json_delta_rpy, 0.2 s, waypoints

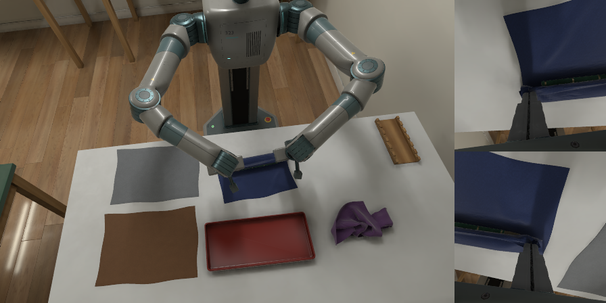R 599 -140 905, -42 0 -91, 8 -100 -4, 2. L 577 107 905, -42 0 -91, 9 -100 -4, 1. Base. Camera 1136 -133 1934, -51 1 -86, 11 99 -6

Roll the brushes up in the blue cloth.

{"right": {"position": {"x": 4.0, "y": 0.7, "z": -12.0}, "grip": 0.00}, "left": {"position": {"x": 4.0, "y": 0.6, "z": -10.9}, "rotation": {"roll": 0.1, "pitch": -0.2, "yaw": 0.0}}, "base": {"forward": 0.0, "left": -0.1, "turn_left": 0.0}}
